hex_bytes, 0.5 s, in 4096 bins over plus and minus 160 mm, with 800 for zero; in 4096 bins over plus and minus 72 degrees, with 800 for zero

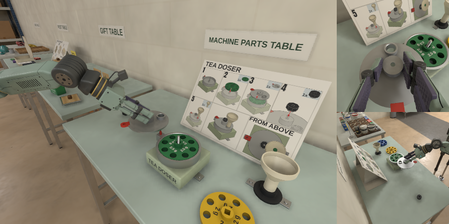R -82 279 494, 77 62 15, 19 1 -98, 39. Camera 425, -1 49 87, 100 1 0

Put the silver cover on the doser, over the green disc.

95096A8AC62D805971C66
